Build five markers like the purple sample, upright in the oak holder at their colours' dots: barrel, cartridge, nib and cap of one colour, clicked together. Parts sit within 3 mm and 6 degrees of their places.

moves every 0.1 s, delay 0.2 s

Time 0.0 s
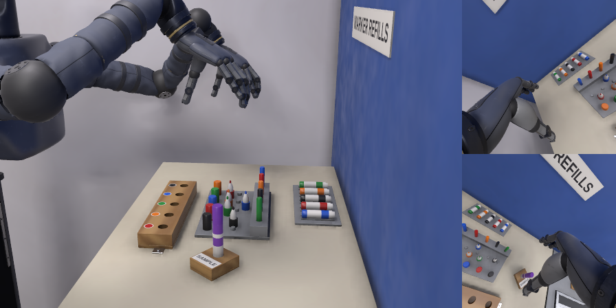C518 R489548491500600500599500484096t515488623i521606624m504606625r487607622l472604602e422533435 L500564591500600500401500516096t515512623i521394624m504394625r487393622l472396602e441566647

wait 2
Li501500500r500511501l500502501
Li502500500m501500500r500542494l502524507
Li502500500m502500500r502563467l506554496
Lr503549448l507560468
Lr502521458l504536455
Ll501510466
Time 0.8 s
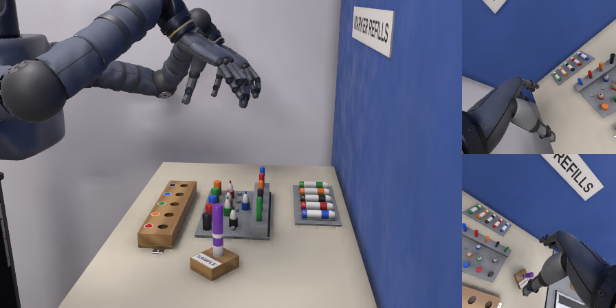C518 R489548491500600500599500484096t515488623i521606624m504606625r487607622l472604602e422533435 L500564591500600500401500516096t515512623i523394624m506394625r489458589l477452596e441566647

Ll500500487
Lr500500498
Lr500500498l501500498 B503500494
Lr500500498 B509500480
Lr500500498 B517499461
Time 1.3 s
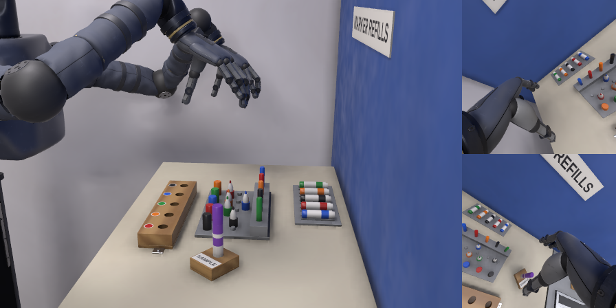C518 R489548491500600500599500484096t515488623i521606624m504606625r487607622l472604602e422533434 L500564590500600500401500516096t515512623i523394624m506394625r490461569l479462562e442566646

R502502496 L503501496l500499499 B523499447
B526499442
Lr500499499l500499499 B525499444
B521499452
B513499468
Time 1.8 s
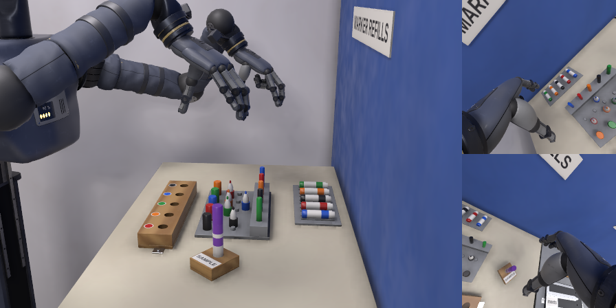C518 R489549462500600500594500466096t515488623i521606624m504606625r487607622l472604602e411533420 L518564558500600500406500534096t515512623i523394624m506394625r490460567l479461560e470566625

B505500487
R499498504 L498499504
hold
hold
hold
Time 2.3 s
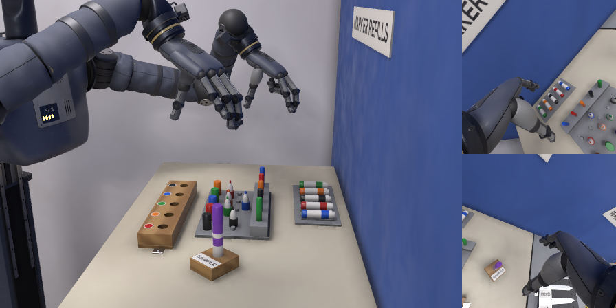C518 R486548455500600500592500461096t515488623i521606624m504606625r487607622l472604602e408533417 L521564549500600500408500539096t515512623i523394624m506394625r490460567l479461560e478566617

hold
hold
hold
hold
hold
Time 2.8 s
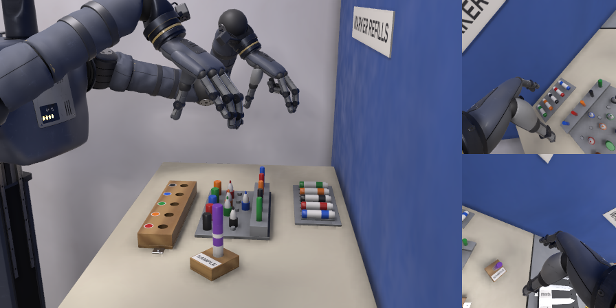C518 R486548455500600500592500461096t515488623i521606624m504606625r487607622l472604602e408533417 L521564549500600500408500539096t515512623i523394624m506394625r490460567l479461560e478566617

L502500498500502500500t500495501i500508501m500505500
L504500497500504499500t500488501i500515501m500512500
L508506496501508499500t500488501i501514500m500512500
L512513494501511499500t500487500i501511500m500512500
L516520492501515498500t500488500i500512500m500512500
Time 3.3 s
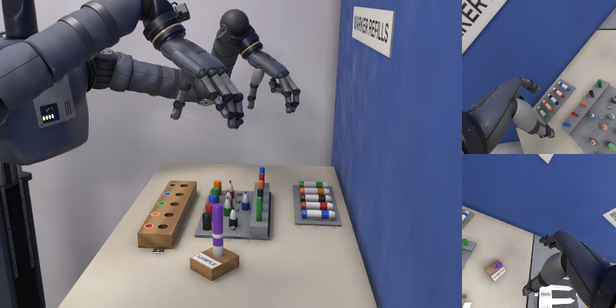C518 R486548455500600500592500461096t515488623i521606624m504606625r487607622l472604602e408533417 L523565548501600501411500545080t515501624i523409625m506404625r490460567l479461560e478567617

L518524491501517498500t500487500i500513500m500512500
L518525490501518498500t500488500i500512500m500512500
L517525491501518497500t500489500i500511500m500512500
L516525492501518497500t500490500i500505500m500512500
L516525491501518497500t500492500i500504500m500505500
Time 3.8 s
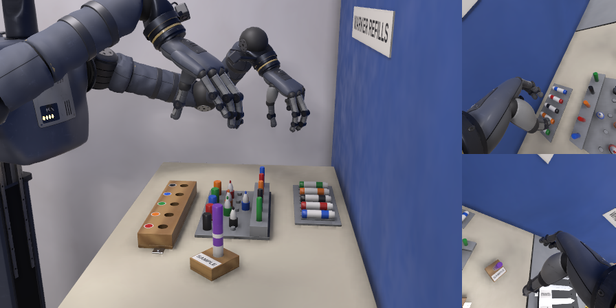C518 R487548455500600500592500461096t515488623i521606624m504606625r487607622l472604602e408533417 L532577543505600502429502570042t515483624i524427625m506424625r490460567l479461560e477571616

L516525491501518497500t500497500m500504500
L516526491501518497500
L516527492501519498500t500496499i500503499m500504499r500500498l500500498
L516527492501519498500t500499500i499500500m501500500r500500499l501500500
L516526492501518497500i500499500
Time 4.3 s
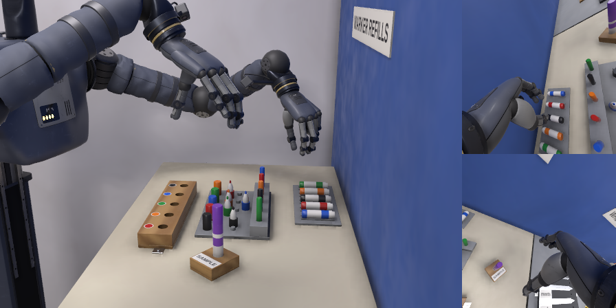C518 R487548455500600500592500461096t515488623i521606624m504606625r487607622l472604602e408533417 L541591538510600502457502590029t515476624i524432625m506432625r490460566l479461559e477575611

L515526492501518497500m500499500r500500501l500500501
L514526492502518497500
L514526492501518497500
L513524493501517497500
L512522495501515497500
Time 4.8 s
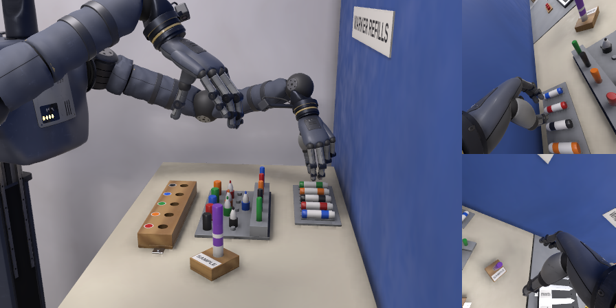C518 R487548455500600500592500461096t515488623i521606624m504606625r487607622l472604602e408533417 L550606534514599500490502600029t515475624i524431625m506431625r490460566l478461560e480575600

L509518496501512498500
L506515497501509499500
L504511498501505499500
L502508499
hold
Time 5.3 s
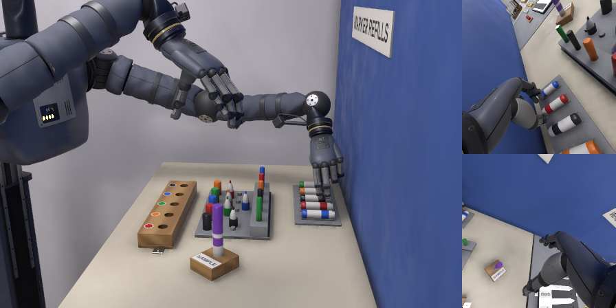C518 R487548455500600500592500461096t515488623i521606624m504606625r487607622l472604602e408533417 L554615532517599498510500599029t515475624i524431625m506431625r490460566l478461560e482572589

L500501500
hold
hold
L499503499
L498506499499500499500
L498507499
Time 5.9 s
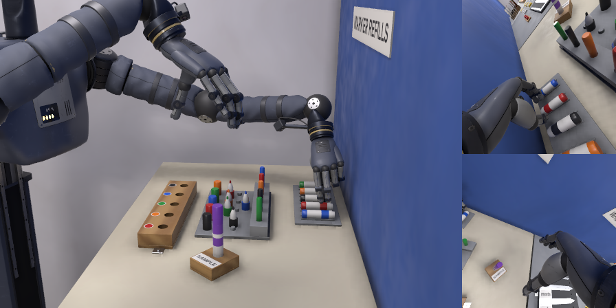C518 R487548455500600500592500461096t515488623i521606624m504606625r487607622l472604602e408533417 L555617531517599499510500599029t515475624i524431625m506431625r490460566l478461560e482573589

L500507501
L500510500
L500512500t500495500i500504500m500504500
L500509500
L500505500t500495500i500505500m500504500
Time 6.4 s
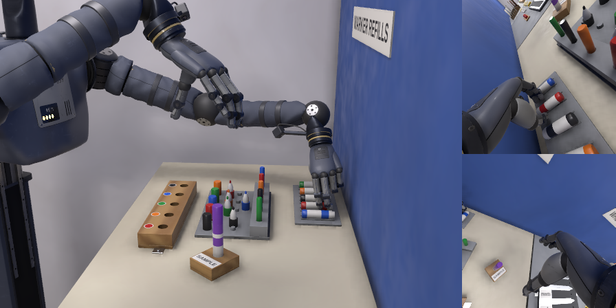C518 R487548455500600500592500461096t515488623i521606624m504606625r487607622l472604602e408533417 L554622531518598498510501599027t515474624i524432625m506432625r490460566l478461560e481575589

Lt500495500i500505500m500504500
L499501500i500505500m500504500
Lt500501500i500505500m500502500
Lt500495499i499501500r500500499l500500499
Lt501490497i499502499m500502499r500500497l500500497
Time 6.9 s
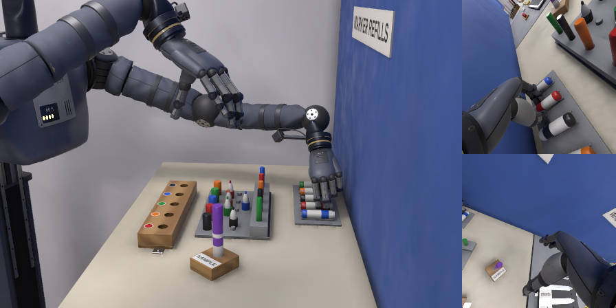C518 R487548455500600500592500461096t515488623i521606624m504606625r487607622l472604602e408533417 L554623531518598498510501599018t515471625i524438626m506438625r490460566l478461560e481576589

Li499501499l501500497
L500499501t501490498i500504499m500504499r500500497
L500495500t501492498r500500497l501499498
L500490501m500505498r500500497l500500498
L498483506500498500500r500500497l500500498
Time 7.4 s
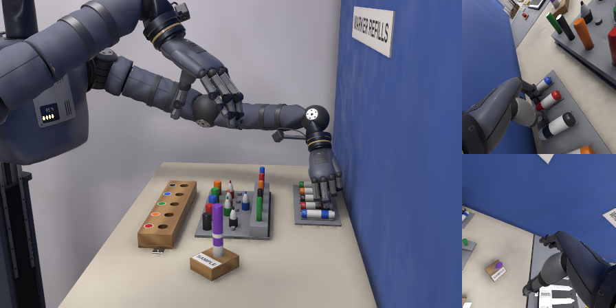C518 R487548455500600500592500461096t515488623i521606624m504606625r487607622l472604602e408533417 L554623531518598498510501599016t515469624i524438626m506437626r490460562l479460556e481576589

L495478513500495500500r500499497l500500498
L490480525500492499500
L485484537500490499500
L482489544500490500500m500503499r500499499l500499499e483507554
L482493546500489500500
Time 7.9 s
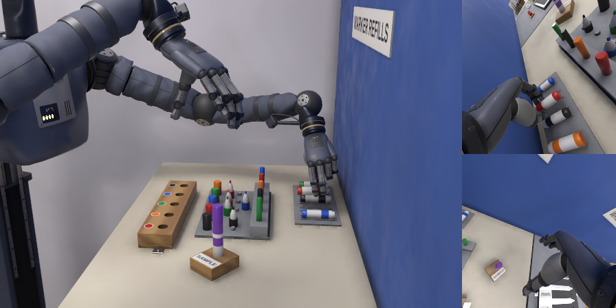C518 R487548455500600500592500461096t515488623i521606624m504606625r487607622l472604602e408533417 L550613542519598500499500600016t515469625i524438626m506438625r490459559l479460554e477579604

L482498547500489499500
L482501547500489499500
L482504546500490500500
L483506545500490500500
L485509540500490500500
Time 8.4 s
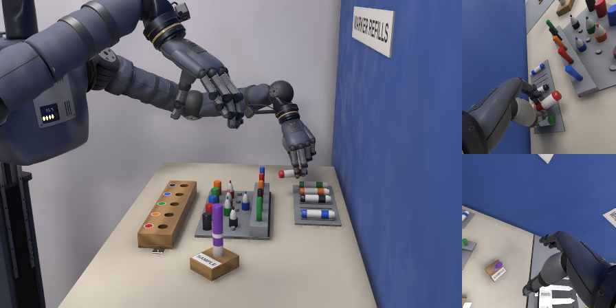C518 R487548455500600500592500461096t515488623i521606624m504606625r487607622l472604602e408533417 L541612567520598504479500598016t515469624i524438626m507437625r490458558l478459553e464579632

L487512534500491500500
L490515525500494500500
L493515517501495500500
L497512509
L499509504
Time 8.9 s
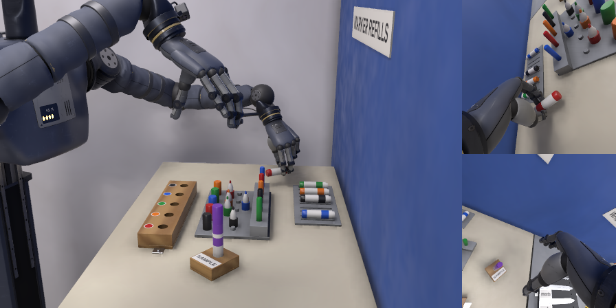C518 R486548455500600500592500461096t515488623i521606624m504606625r487607622l472604602e408533417 L534619584520598507465500594016t515469624i524438626m507437625r490458558l478459553e453576646

L499509501500500500500
L499510500
L500509500
L500507500t501494499i499503499r500499499
L500504500t500498500i500501500m500501500r500499500
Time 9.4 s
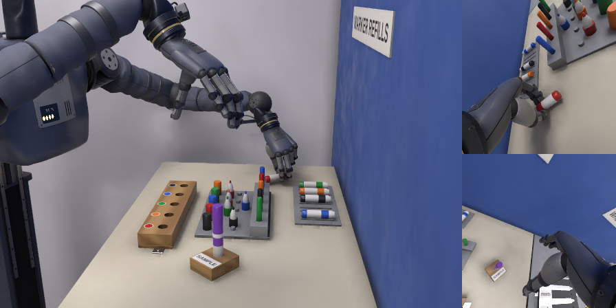C518 R487548455500600500592500461096t515488623i521606624m504606625r487607622l472604602e408533417 L534624585520598508464500593016t515469624i524438626m507437625r490458558l478459553e451577646

Lt500501500i500499500m500499500r500501500
Lt500502500i500497500m500498500r500501500
Lt500503500i500496500m500496500
Lt500504500i500495500m500495500
Li500493500r500500502l500501502
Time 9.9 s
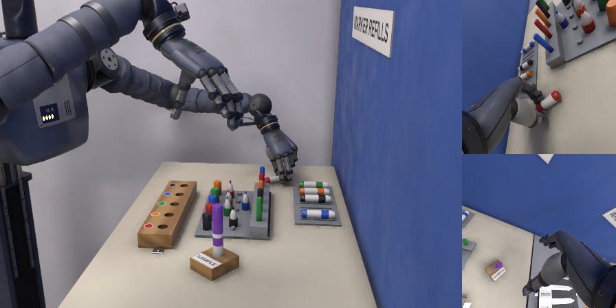C518 R486548455500600500592500461096t515488623i521606624m504606625r487607622l472604602e408533417 L534625585520598508464500593021t515472625i524436625m507435625r490459558l478459553e451578646

Li500493500l500501504
Lr500501506
Ll500500503
Lr500500504
Lr500500502l500500502
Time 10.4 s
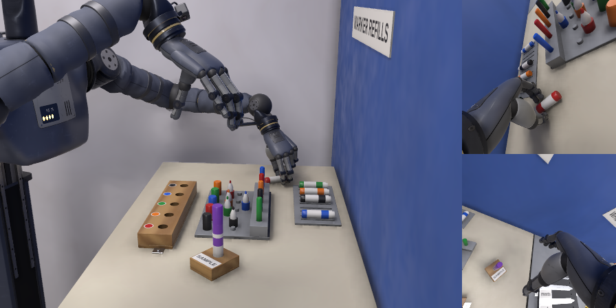C518 R487548455500600500592500461096t515488623i521606624m504606625r487607622l472604602e408533417 L534625585520598508464500593030t515475625i524429625m507431625r491460563l478460557e451578646

Li500500501r500500502l501500501
L501500500499500502500i500501500l501501502
L501500500498500505500
L502499501497500509500
L503498501496500512500i500501500
L504498501494500514500
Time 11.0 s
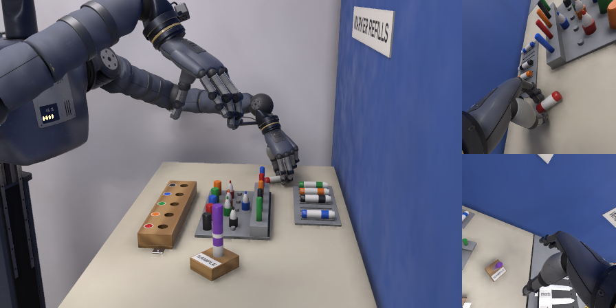C518 R486548455500600500592500461096t515488623i521606624m504606625r487607622l472604602e408533417 L534625585515599505464500593029t515475625i524430625m507431625r491460566l479461560e453579644

L504498501494500515500
L504498501494500515500
L504498501494500515500
L503498501495500514500
L502498501496500512500
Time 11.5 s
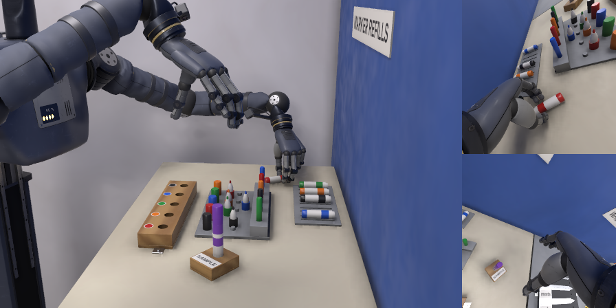C518 R487548455500600500592500461096t515488623i521606624m504606625r487607622l472604602e408533417 L535624585488599495464500593029t515475625i524431625m507431625r491460566l479461560e462580634

L501499501497500508500
L501500500498500505500
hold
hold
hold
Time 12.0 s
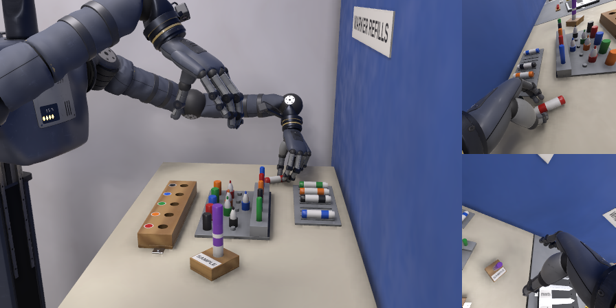C518 R487548455500600500592500461096t515488623i521606624m504606625r487607622l472604602e408533417 L535623585471595489464501593029t515475625i524431625m507431625r491460566l479461560e467579628

L500501501
L500503501500501500500t500494500i500504500m500505500
L500503500i500505500
L500502500501501500500t500494500i500505500m500506500
Lt500494500i500505500m500506500
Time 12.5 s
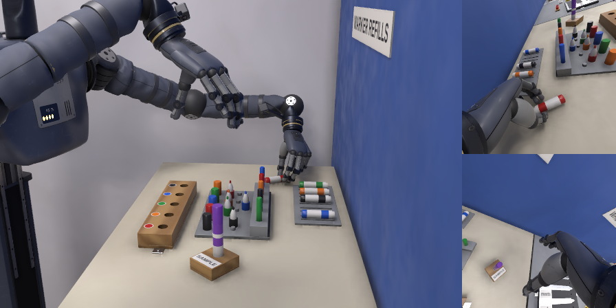C518 R487548455500600500592500461096t515488623i521606624m504606625r487607622l472604602e408533417 L536624585471595489465500594021t515471625i524434625m507435626r491460566l479461560e467579628

L499501500t500499500i500505500m500501500
Lt500499499i500503500
Lt500492497m499504498l500500499
Lt501488497i499502499m499505498r500500497l500500497
Li499503499l501500497
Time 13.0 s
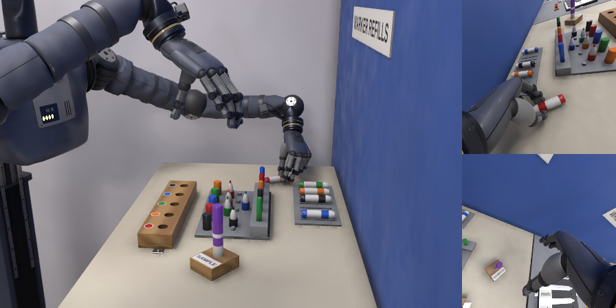C518 R486548455500600500592500461096t515488623i521606624m504606625r487607622l472604602e408533417 L535625585471595490466500594017t515470625i524438626m507437626r491460566l479461560e467579628

L500500500t501491498r500500497
L500495500r500500497l501499497
L500488500499501500500t500491498
L498477498498503496500r499500497l500500498
L494470495498506491500r499500497l500500498
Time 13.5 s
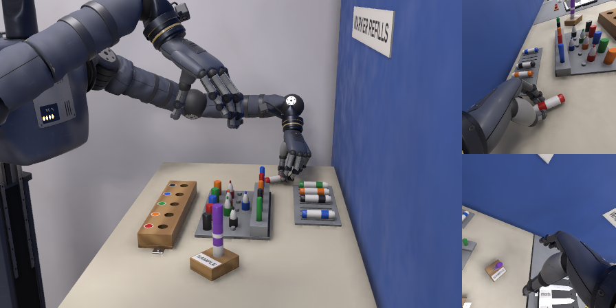C518 R487548455500600500592500461096t515488623i521606624m504606625r487607622l472604602e408533417 L535622585471595490466500594016t515468625i523437626m506437626r491460561l479460555e467579628

L488465490497508487500
L483463483496509485500
L477468477496510484500i500505498r500498499l500499499e483495522
L473474473495510484500e484496520
L471479470495510485500e485499516
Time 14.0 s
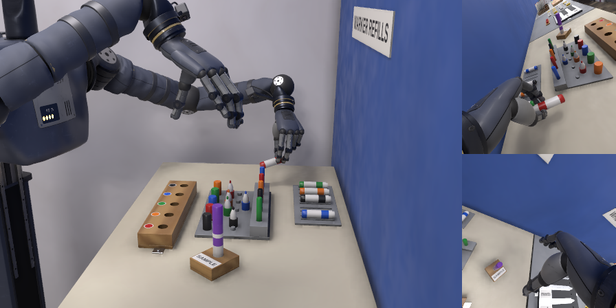C518 R487548455500600500592500461096t515488623i521606624m504606625r487607622l472604602e408533417 L529605578493599487482512598016t515468625i524438626m506437626r490460558l479460553e461576638

L470483468495510485500
L470487467496510485500
L469491466496510485500
L468493466495510485500
L468495467495510484500
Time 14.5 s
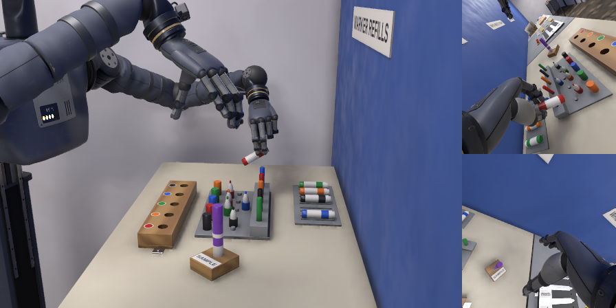C518 R487548455500600500592500461096t515488623i521606624m504606625r487607622l472604602e408533417 L514596561518596478505521598016t515468625i524438625m506437626r490458558l479459552e453577645

L469496467496510484500
L469498466496510485500
L468500466496511485500
L468501466495511485500
L469502466495510485500
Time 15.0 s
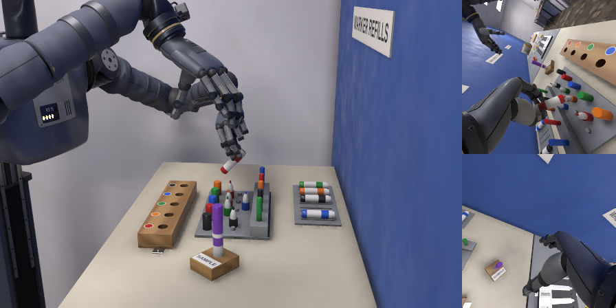C518 R487548455500600500592500461096t515488623i521606624m504606625r487607622l472604602e408533417 L497594542540585466531523592016t515468625i524438625m506437626r490458558l479459552e450582644

L469503466496510484500
L469504467496510484500
L469505467496510485500
L469506466496510485500
L470507466496510484500
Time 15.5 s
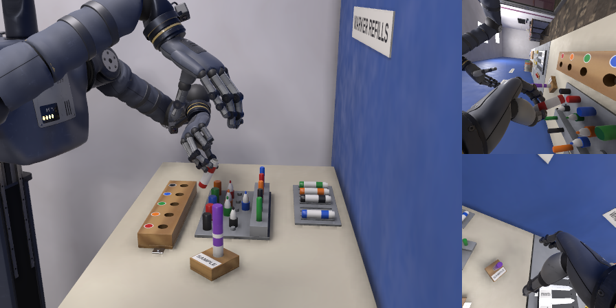C518 R487548455500600500592500461096t515488623i521606624m504606625r487607622l472604602e408533417 L481595523555567451553518583016t515468625i524438625m506437626r490458558l479459552e449593637

L470508467495510484500
L470509468496510485500
L473509470496510486500e492521477
L476509473497509488500
L480510477498506491500
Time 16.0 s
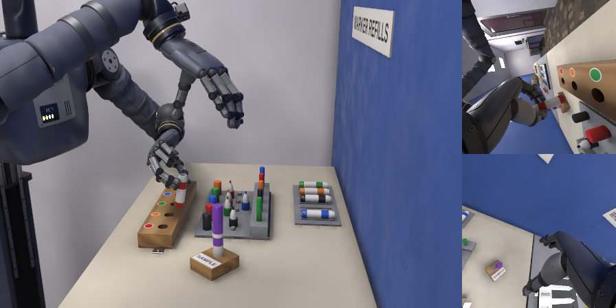C518 R486548455500600500592500461096t515488623i521606624m504606625r487607622l472604602e408533417 L465599505561546435571505570016t515468625i524438625m506437626r490458558l479459552e445605624

L484509482498504494500
L489508489499502497500
L494506494
L498503497
hold
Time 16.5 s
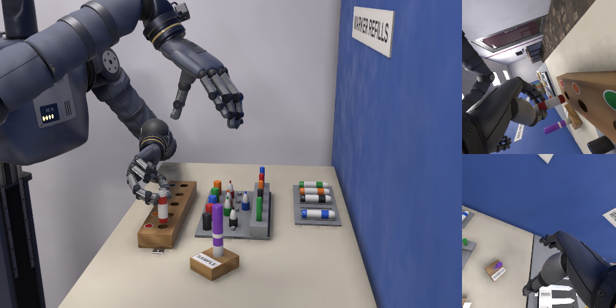C518 R486548455500600500592500461096t515488623i521606624m504606625r487607622l472604602e408533417 L458603496561538430576500566016t515468625i524438625m506437626r490458558l479459552e442611617

hold
hold
L500501501
L500502501
L500504500
L500506500
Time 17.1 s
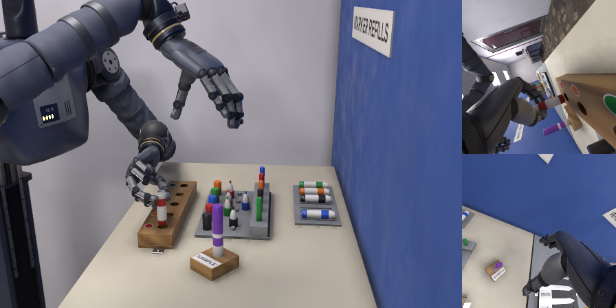C518 R487548455500600500592500461096t515488623i521606624m504606625r487607622l472604602e408533417 L458604496561538430576500566016t515468625i524438625m506437626r490458558l479459552e441611617

L500506500
L500505500
L500503500
hold
hold
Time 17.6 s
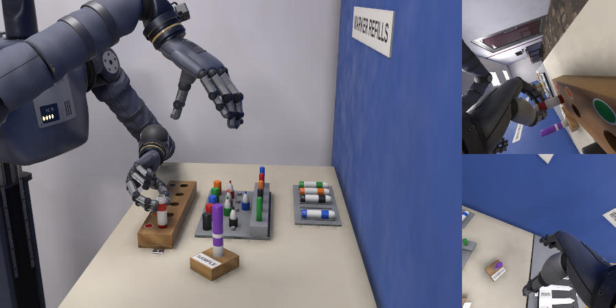C518 R487548455500600500592500461096t515488623i521606624m504606625r487607622l472604602e408533417 L458606496561538430576500565016t515468625i524438625m506437626r490458558l479459552e441611618

hold
L500503501
L500507501499500500500
L500511501498500500500
L500512501t500493498i499503499m500504499
L500510501499500500500t500498500i500501500m500501500
L500506500t500501500i500499500m500499500
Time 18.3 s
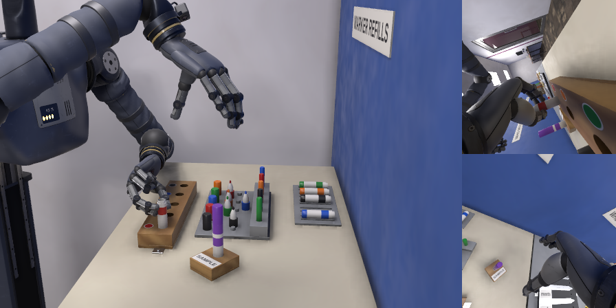C518 R487548455500600500592500461096t515488623i521606624m504606625r487607622l472604602e408533417 L458610496561537430576501566016t515468625i524438625m506437626r490458558l479459552e439611621

Lt500502500i500498500m500498500
Lt500503500i500497500m500497500
L500500500t500504500i500496500m500496500
Lt500506499i500496500m500496499r500500502l500501503
Lt500504499i500497500l500501504
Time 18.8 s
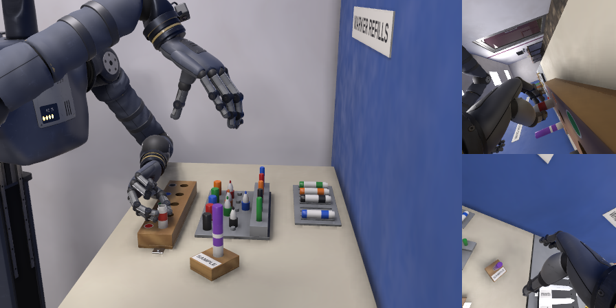C518 R487548455500600500592500461096t515488623i521606624m504606625r487607622l472604602e408533417 L458612496561537429576501566022t515471625i524435625m506434626r490458558l479459552e439611621

Lm500499500r500501506l500501503
L500499500t501500500
L500495500t500499500r500501505l500500502
L500489500r500500502
L499481500r500500502e503501495
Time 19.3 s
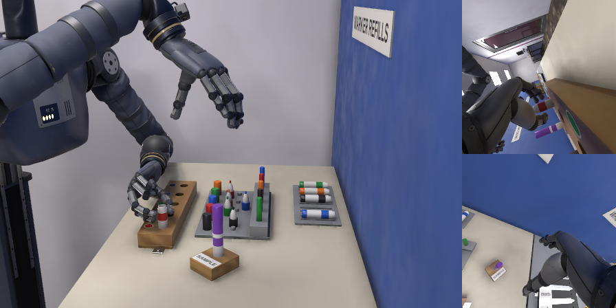C518 R487548455500600500592500461096t515488623i521606624m504606625r487607622l472604602e408533417 L458612496561537429576501566030t515476624i524432625m506431626r490459564l478461556e439611621

L500475501r500500501l501500502e505500492
L505475503501499502500e509498493
L512479506502497504500
L524484513504495507500
L534487520505493510500
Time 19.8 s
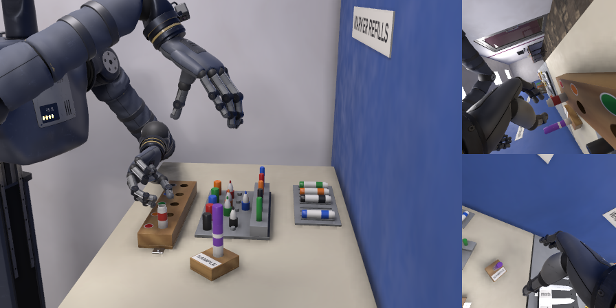C518 R486548455500600500592500461096t515488623i521606624m504606625r487607622l472604602e408533417 L459601497561538430575502566029t515475624i524431625m506431626r490460566l479461559e443610618

L541491525506492511500
L544494526506491511500
L545495526506491511500e514481512
L545497526506491512500
L546499526506491512500
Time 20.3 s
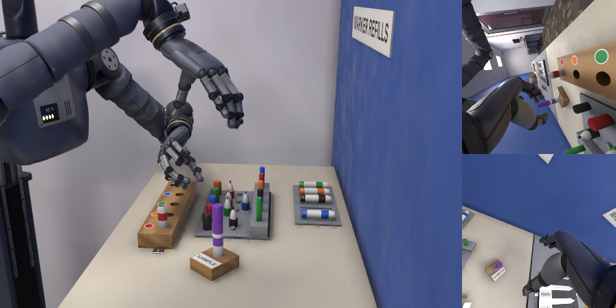C518 R487548455500600500592500461096t515488623i521606624m504606625r487607622l472604602e408533417 L480596509561556444564508577029t515475624i524431625m506431626r490460566l479460559e453599625

L546500526506492511500
L546501526507492511500
L545502526507491512500
L545503525506491512500
L545504525506491511500
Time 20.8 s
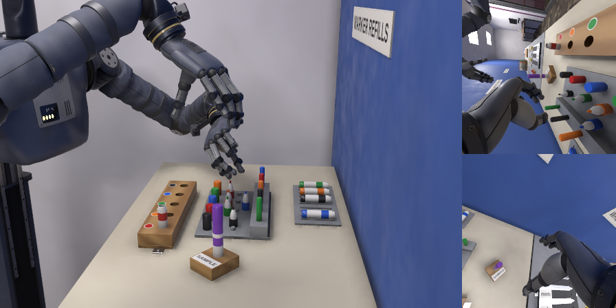C518 R487548455500600500592500461096t515488623i521606624m504606625r487607622l472604602e408533417 L504597524554575461549510587029t515475624i524431625m506431626r490460566l479460559e460590628

L546506525507491511500
L546507526507491511500
L545508525506492511500
L545510525506491511500
L544512525507491511500
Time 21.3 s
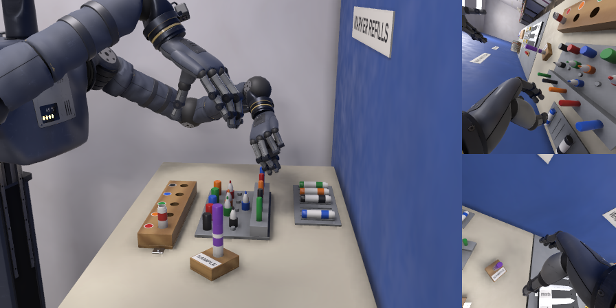C518 R487548455500600500592500461096t515488623i521606624m504606625r487607622l472604602e408533417 L529600539540589478532509594029t515475624i524431625m506431626r490460566l479460559e468583622

L543514524507491511500
L539517522506492510500
L533519519505493509500
L524519514504495506500
L516518509503497504500
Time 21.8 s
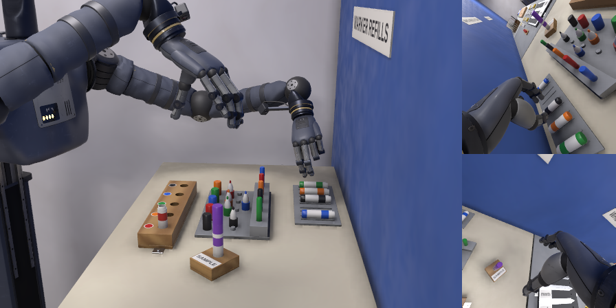C518 R487548455500600500592500461096t515488623i521606624m504606625r487607622l472604602e408533417 L550608552523597493516503599029t515475624i524431625m506431626r490460566l479460559e478575609

L509514505502498501500
L503509502
L500505501
hold
L500500500
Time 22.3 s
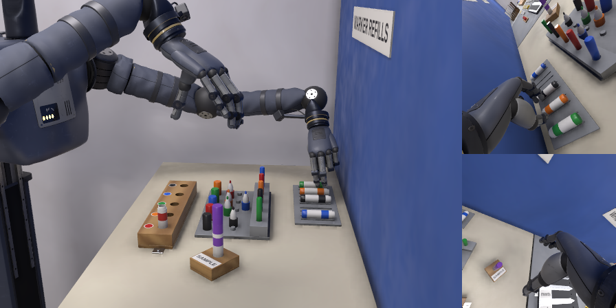C518 R487548455500600500592500461096t515488623i521606624m504606625r487607622l472604602e408533417 L556616555518598497512500599029t515475624i524431625m506431626r490460566l479460559e480573603

hold
L500501500
L500504500
L500509500500499501500
L500513499
L501515499501499501500t500496500i500504500m500505500
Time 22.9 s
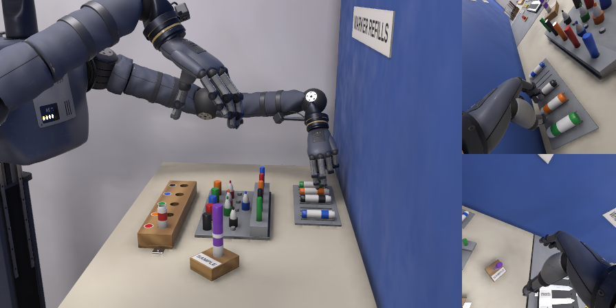C518 R487548455500600500592500461096t515488623i521606624m504606625r487607622l472604602e408533417 L556618555518598498511500599029t515475624i524431625m506431626r490460566l479460559e480574603

L501512500t500495500i500505500
L500508500i500505500m500506500
Lt500496500i500505500m500506500
Lt500499500i500505500m500506500
Lt500501500i500505500m500501499
